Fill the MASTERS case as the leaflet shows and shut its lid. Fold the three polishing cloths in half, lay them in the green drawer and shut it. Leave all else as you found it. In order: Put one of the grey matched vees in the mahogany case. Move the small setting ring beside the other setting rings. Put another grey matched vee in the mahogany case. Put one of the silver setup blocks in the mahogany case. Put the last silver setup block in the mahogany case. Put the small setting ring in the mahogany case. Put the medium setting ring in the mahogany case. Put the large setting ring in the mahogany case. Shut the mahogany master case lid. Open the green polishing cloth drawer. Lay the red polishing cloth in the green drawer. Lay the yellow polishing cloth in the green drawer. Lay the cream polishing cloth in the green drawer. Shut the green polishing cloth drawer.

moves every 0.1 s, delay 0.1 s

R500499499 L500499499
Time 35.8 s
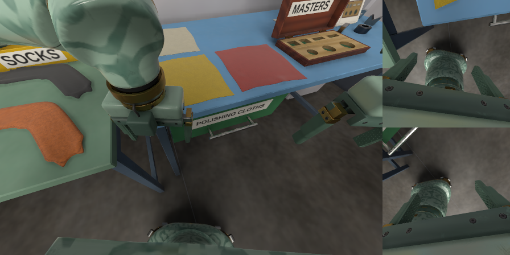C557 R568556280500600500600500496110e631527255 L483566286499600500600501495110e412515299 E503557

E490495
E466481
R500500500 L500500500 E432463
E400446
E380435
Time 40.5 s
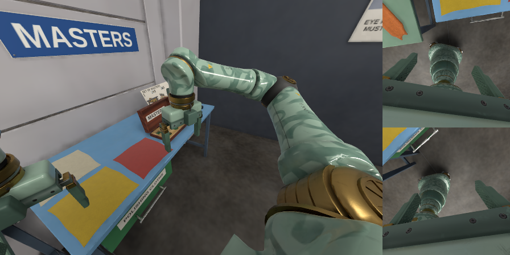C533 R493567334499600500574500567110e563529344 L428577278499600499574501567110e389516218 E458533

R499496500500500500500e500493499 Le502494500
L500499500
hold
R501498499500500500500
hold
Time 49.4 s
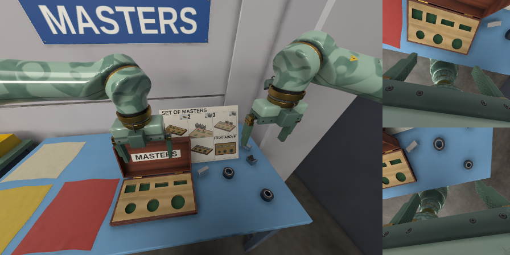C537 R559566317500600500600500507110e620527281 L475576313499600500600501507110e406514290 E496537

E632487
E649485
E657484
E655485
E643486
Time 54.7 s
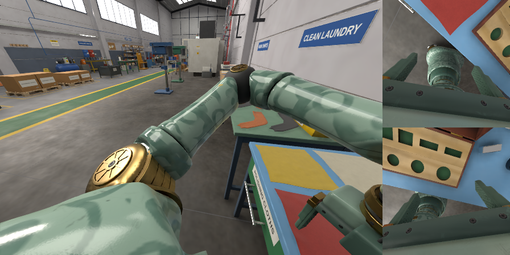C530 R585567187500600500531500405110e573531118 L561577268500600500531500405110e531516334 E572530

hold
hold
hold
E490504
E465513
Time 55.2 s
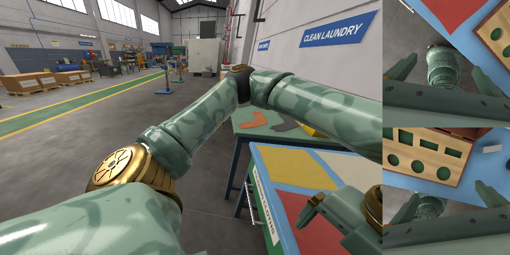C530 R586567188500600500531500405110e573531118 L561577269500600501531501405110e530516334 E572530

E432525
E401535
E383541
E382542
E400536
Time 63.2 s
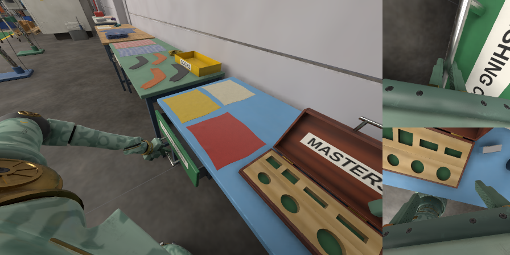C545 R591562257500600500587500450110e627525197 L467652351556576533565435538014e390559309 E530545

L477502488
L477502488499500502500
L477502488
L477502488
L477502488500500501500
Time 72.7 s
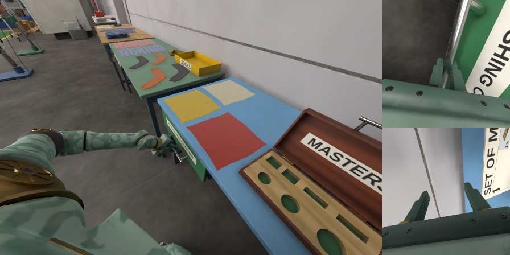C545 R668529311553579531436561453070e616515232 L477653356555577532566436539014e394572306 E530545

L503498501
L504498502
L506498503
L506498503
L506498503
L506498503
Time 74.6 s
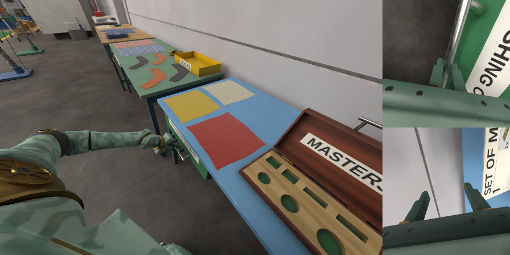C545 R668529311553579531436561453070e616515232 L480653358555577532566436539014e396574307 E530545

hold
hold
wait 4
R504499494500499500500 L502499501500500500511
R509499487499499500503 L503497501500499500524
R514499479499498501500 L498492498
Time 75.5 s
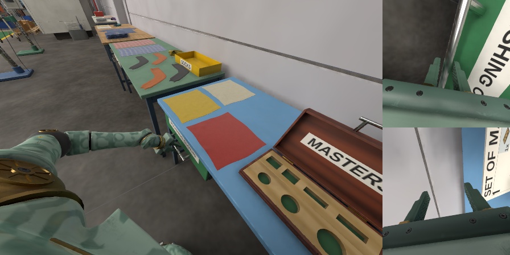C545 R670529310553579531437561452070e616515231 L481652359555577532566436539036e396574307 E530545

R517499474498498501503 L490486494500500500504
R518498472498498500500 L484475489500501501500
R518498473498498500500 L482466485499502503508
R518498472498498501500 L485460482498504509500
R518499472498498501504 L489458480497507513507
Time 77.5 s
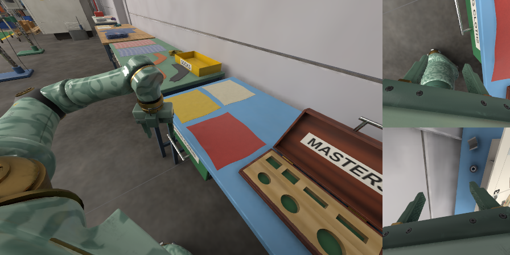C545 R705528258545585528443551436089e622512213 L472589328501600500600499501070e401549321 E530545

hold
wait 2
R492499492
R483500483500500500497
R474501472500500501500
R468502467
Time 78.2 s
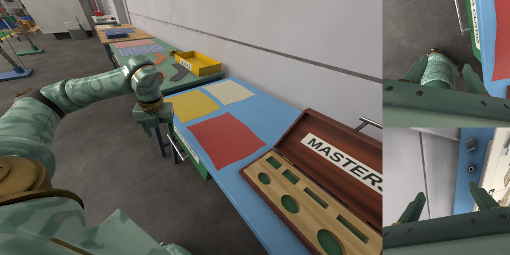C545 R702528255546585527443552436086e624515202 L472589328501600500600499501070e401549321 E530545

R466503465499500502500
R467504464499500502497
R469505463
R471506461499500502497
R474507459
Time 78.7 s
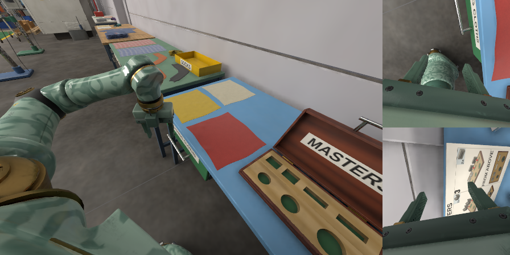C545 R685530237545585526442551436083e624525175 L472589328501600500600499501070e401549321 E530545

R479510458498500502500
R484517458496499505500
R488525460495498507500
R491532464494498508500
R493536468494498507496e488515479 Le500501500
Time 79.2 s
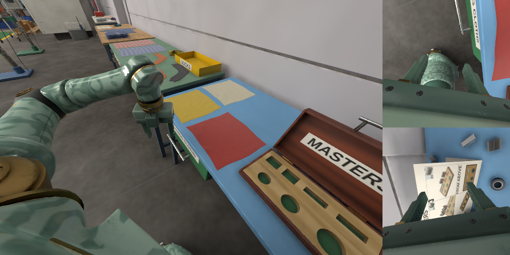C545 R675538215539589523440544433080e619537160 L472589328501600500600499501070e401549321 E530545

R495538472495498507500e486511477
R496539474495498506500e484506477 Le500499500
R496542476495497506500e484505480
R497543478495498507497e487505484
R499544481495499509500
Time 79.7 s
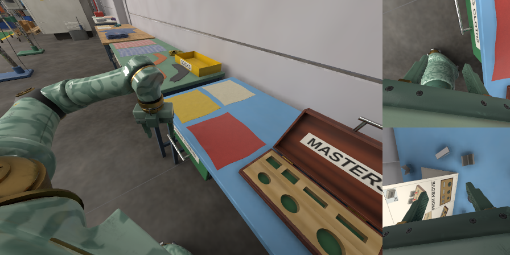C545 R672562199526595515439528426073e610544147 L472589328501600500600499501070e401549321 E530545

R500544484494499511500
R502545487492499513500
R503544490492500513497
R504535493494500510500
R503523496496500507500
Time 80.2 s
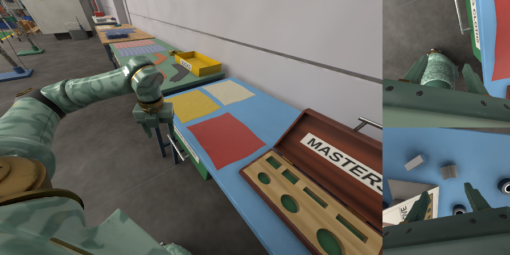C545 R673586192505600502436505423070e613542150 L472589328501600500600499501070e401549321 E530545

R501510498
hold
R500500500500500500500
hold
hold
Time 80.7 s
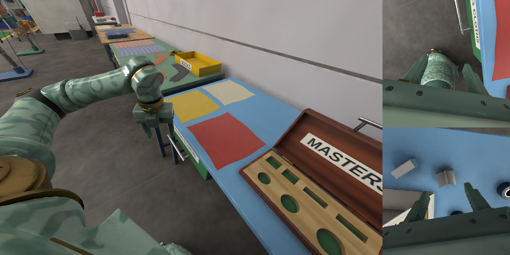C545 R674590191500600500436500423070e614542152 L473589328501600500600499501070e401549321 E530545

R499499500 E498500
E484499
E458496
E425492
E393489
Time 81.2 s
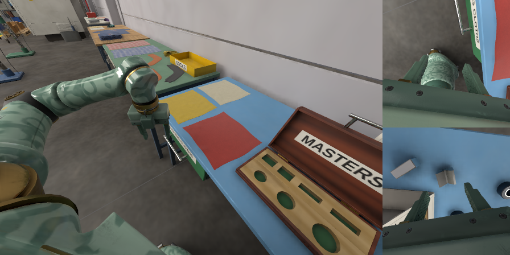C545 R676590202500600500441500419070e619542159 L466589326501600500600499507070e396550315 E527545

E369487
E355485
E353485
E364486
E385488
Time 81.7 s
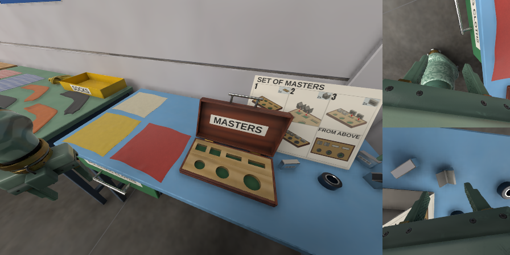C540 R648592330500600500512500401070e636543258 L410590277500600501568499573070e366551220 E483540

E415491
E450495
hold
hold
hold
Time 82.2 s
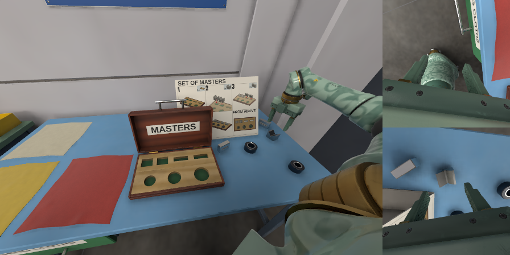C538 R603593375500600500547500412070e617544304 L399591241500600501537499593070e379552172 E463538

hold
hold
hold
R501507500500500500497e501504500
R502516500500501500491e501505500
R503524501500502500500e500506499 Le500501500
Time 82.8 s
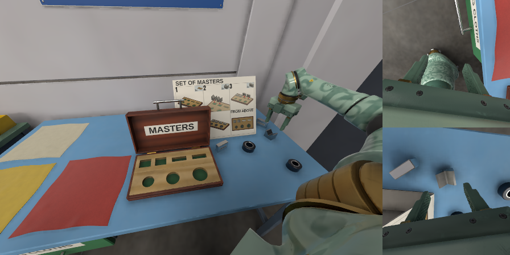C538 R602595376500600500547500412061e616544305 L400590240500600501536499593070e379552171 E462538

R503527500500502500497
R503523500
R502517500 L500500500499500500500
R501508500 L500500500
hold
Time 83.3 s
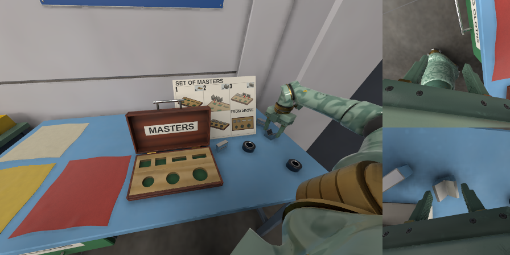C538 R603606377501600500545499411058e616546305 L399591240500600500536500593070e379552172 E462538

hold
R500499500
R500499500500500500489
R499499500
R497499499500500501500
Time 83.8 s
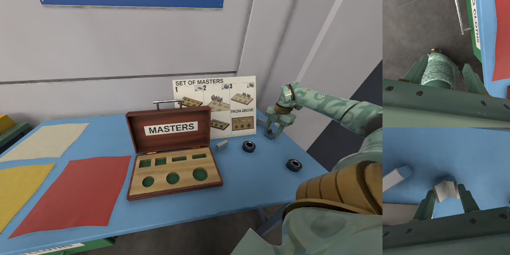C538 R603606377501600500545500411047e616546306 L399591240500600500536500593070e379552172 E462538

hold
hold
R500499500500500500481
hold
R500499500500500500490
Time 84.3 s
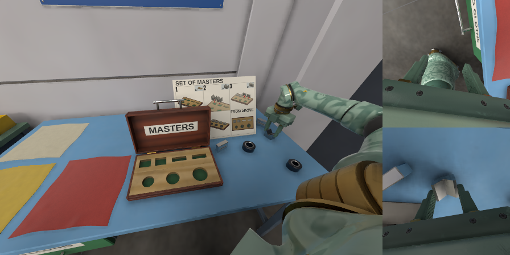C538 R602606377500600500545500411044e616546306 L399591240500600500536500593070e379552172 E462538

R500499500501500500490
R500499500501500500490
hold
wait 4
R500488499
R500476498
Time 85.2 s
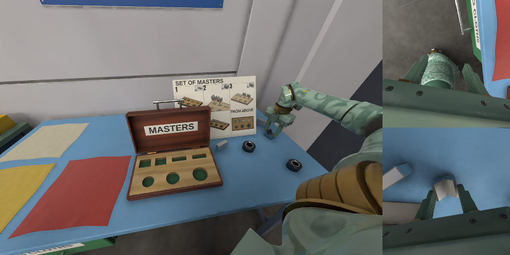C538 R602606376500600500545500411044e616546305 L399591240500600500536500593070e379552172 E462538

R498466491499498500500
R493462484499496499500
R482469477500493500500e508502488
R473481471500491500500e508505484
R467489468499491500500e507505486
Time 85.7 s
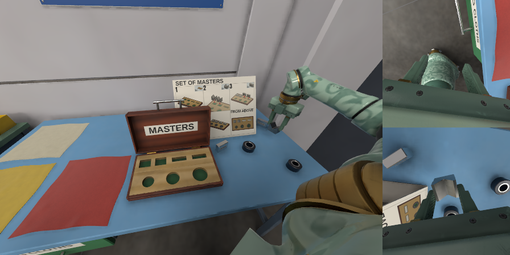C538 R597590369500600501552500415044e618545301 L399591240500600500536500593070e379552172 E462538

R464492468499491500500
R463494470499491501500
R461496471499490501500
R459498472500489501500
R458499475500488500500e497502509
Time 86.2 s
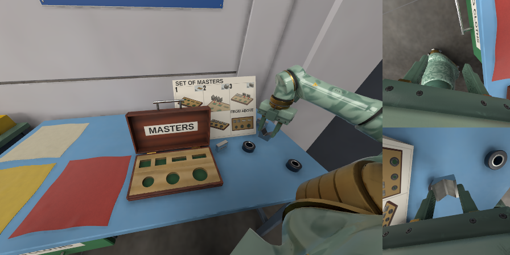C538 R577587353500600500567500425044e621546297 L399591240500600500536500593070e379552172 E462538

R458499477499489500500e493501515
R457499479499489501500e490497518
R456499480499489501500e488494521
R455499481499489501500e483493525
R455499483500489501500
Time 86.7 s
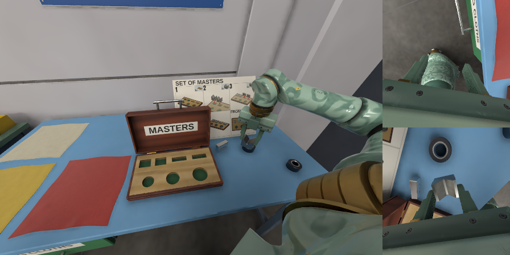C538 R551587341500600500582500442044e614545308 L399591240500600500536500593070e379552172 E462538

R455499484500489500500
R455500485499489500500
R454499487499489501500
R453499488500488501500
R454499489500488501500
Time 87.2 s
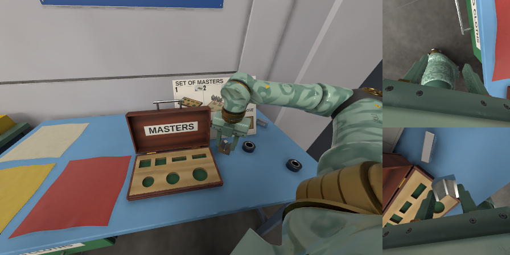C538 R529587335500600500591500458044e602539321 L399591240500600500536500593070e379552172 E462538

R453500491500489501500
R453500492499489500500e454487525
R452501493500489500500e451488522
R453502494500490501500e452491517
R453503495500490501500
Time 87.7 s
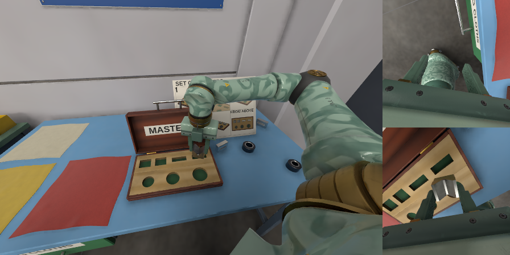C538 R504588331501600500598499478044e578532336 L399591240500600500536500593070e379552172 E462538

R453504496500490501500
R453505496500489500500
R453505497500489500500
R452506499500490501500
R452506500500490501500
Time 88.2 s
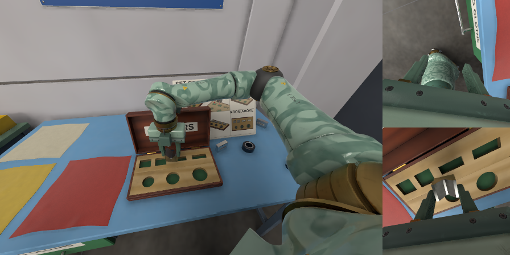C538 R476592329501600500600499499044e547531341 L399591240500600500536500593070e379552172 E462538

R453506501500490501500
R455506501501490501500
R463505502501492501500
R475503502501495500500
R487501501500497500500
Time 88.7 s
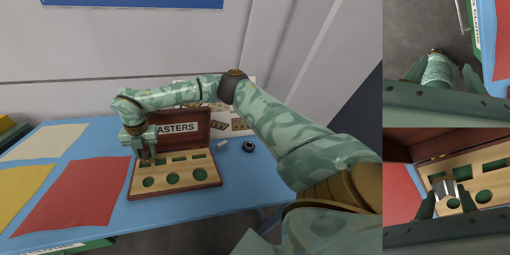C538 R456595330500600500599500514044e529533338 L399592240500600500536500593070e379552172 E462538

hold
hold
hold
hold
R499507500
R497514500500499500500
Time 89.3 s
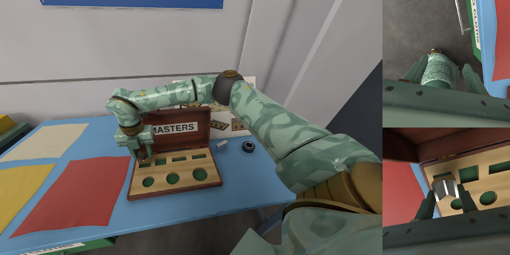C538 R454597330500600500599500515044e525534337 L399591240500600500536500593070e379552172 E462538

R498511500
hold
hold
hold
hold
R500500500
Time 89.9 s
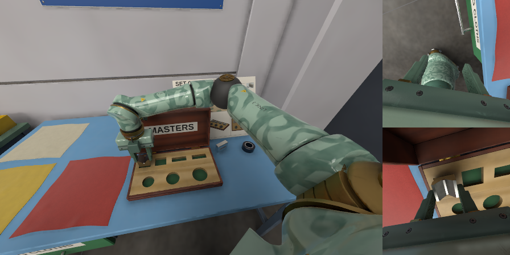C538 R453600330501600500599500516044e524536337 L399591240500600500536500593070e379552172 E462538

R500501499
R501502499
R501502500
R501503500
R501504500
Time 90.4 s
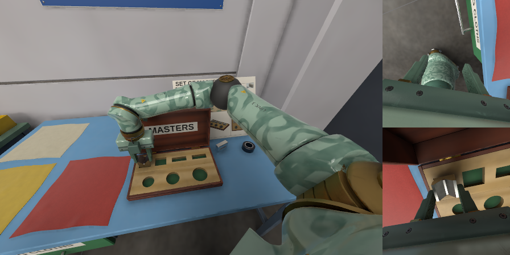C538 R453601331500600500599500516044e524536337 L399592240500600500536500593070e379552172 E462538

R501503500
R501503500
R501503500
R501503500
R501503500
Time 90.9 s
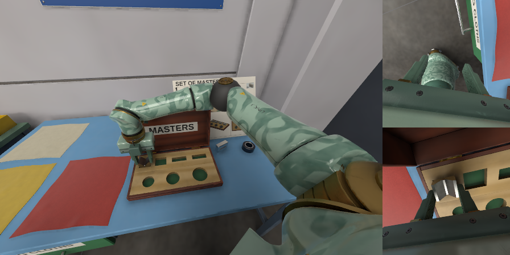C538 R453604330500600500599500516044e524538337 L399591240500600500536500593070e379552172 E462538

R501498500500500500500
hold
hold
hold
hold
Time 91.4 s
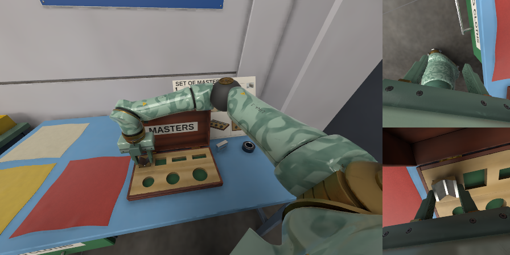C538 R453603330500600500599500516044e525538337 L399591240500600500536500593070e379552172 E462538

hold
R501500500
R501502500501500500510
R501502500500500500508
R501502500
hold
R500497500
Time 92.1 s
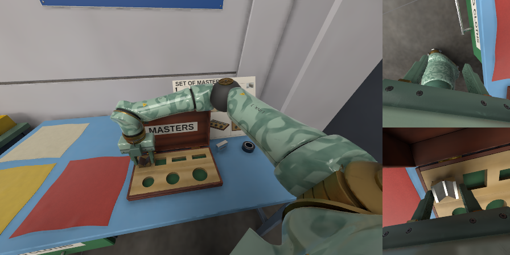C538 R453604331500600500599500516052e525538337 L399592240500600500536500593070e379552172 E462538

R500488500
R501477499501501500503
R504468497501504500500
R508463493500508499504
R515465487500510499500
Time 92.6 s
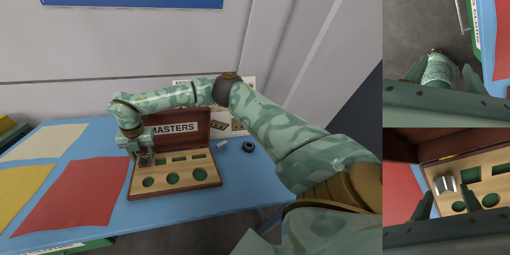C538 R454596330500600500599500514055e526533337 L399592240500600500536500593070e379552172 E462538

R521472482500510500500
R520480483500508500500
R515487487500506499500
R508494493
hold
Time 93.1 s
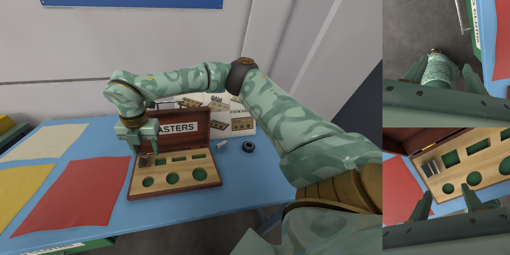C538 R463582322500600501600500497059e533525338 L399592240500600500536500593070e379552172 E462538

hold
hold
R510500502499503500500
R521500506499507501500
R532500510499509501500
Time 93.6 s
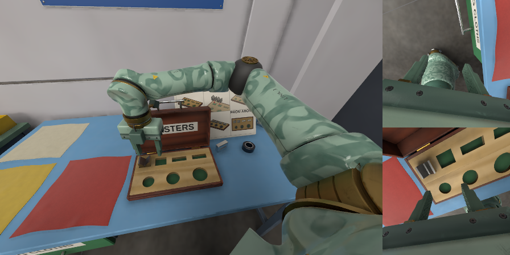C538 R466582323501600500600499494059e535525339 L399592240500600500536500593070e379552172 E462538

R539499511499511500500
R542499511498512500500
R543499511498513501500
R543500510498513500500
R543500509498513500500
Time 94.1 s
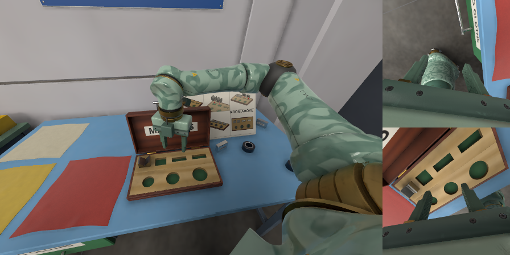C538 R487582329498600497596501473059e558528340 L399591240500600500536500593070e379552172 E462538

R544499508499513500500
R544499508499513500500
R544499507498513500500
R543499506498512500500
R543500505499512500500
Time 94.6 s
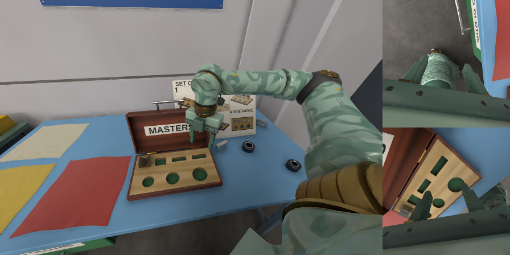C538 R511582333496600495587501450059e583532334 L399591240500600500536500593070e379552172 E462538

R544500504499513500500
R544499503498513500500
R544499502498514501500
R544499502497514503500
R544499501497514504500
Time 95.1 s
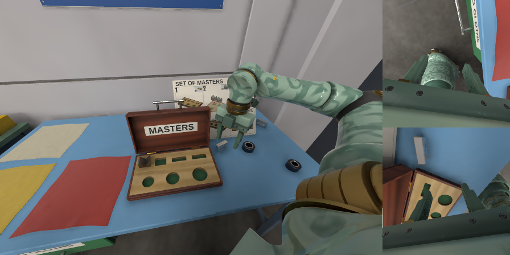C538 R535582335491599493572501430059e605539319 L399592240500600500536500593070e379552172 E462538

R543499500497514504500
R543499500497514504500
R543498500497514505500e521516460
R543498499497514505500e517516461
R543499498497514504500e513513462
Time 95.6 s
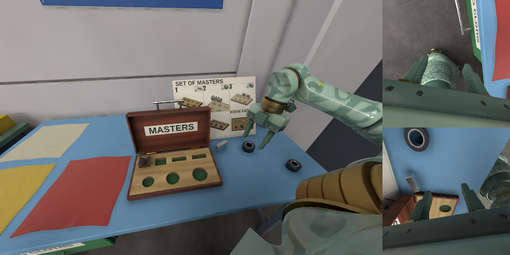C538 R560581335478597491548503413059e622550292 L399591240500600500536500593070e379552172 E462538

R543499498497514504500
R543498497497514504500
R541498497497513504500
R533499497497510503500
R523499497498507502500
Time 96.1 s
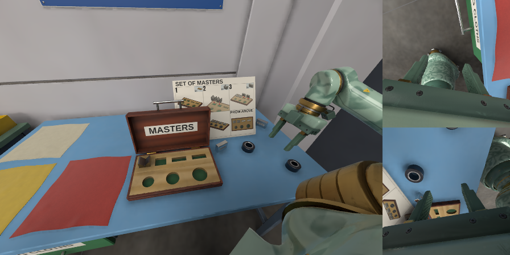C538 R580581333468594492527501404059e626553277 L399592241500600500536500593070e379552172 E462538

R512499499499504501500
hold
hold
hold
hold
hold
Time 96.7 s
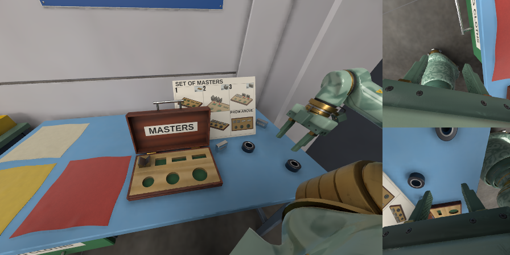C538 R585581333466594492523500403059e627552273 L399592240500600500536500593070e379552172 E462538

R500500500
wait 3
B499496502
B498490504
B497482508
B496475511
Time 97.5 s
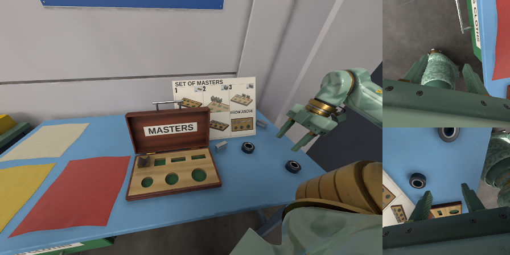C538 R585581333466594492523500403059e627552273 L399592241500600500536500593070e379552172 E462538

B495469513
B494464515
B493459518
B492455520
B491451521
